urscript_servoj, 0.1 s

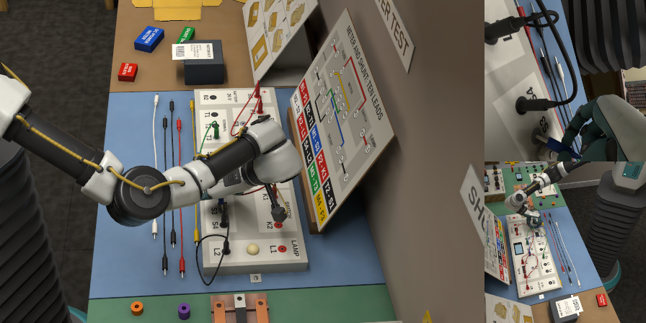R joints 13 54 69 98 -108 -155, 349 -458 55, 40 40 -83, -70 71 1, 0, tips 17 35 106, 20 56 108, 6 45 62, -10 43 55, -22 42 51. Torso joints 462. Base. Camera -517 -976 1131, 64 34 -69, 50 -87 3
servoj([0.2237, 0.9357, 1.2082, 1.7097, -1.8911, -2.6984])
rq_move(255)
set_thumb([0.017, 0.035, 0.106])
set_index([0.020, 0.056, 0.108])
set_middle([0.006, 0.045, 0.062])
set_ring([-0.010, 0.043, 0.055])
set_little([-0.022, 0.042, 0.051])
set_torso([0.462])
set_base([0.000, 0.000, 0.0000])

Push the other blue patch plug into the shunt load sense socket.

servoj([0.2218, 0.9401, 1.1939, 1.7198, -1.8897, -2.7190])
set_thumb([0.018, 0.044, 0.102])
set_index([0.021, 0.047, 0.103])
set_ring([-0.011, 0.044, 0.056])
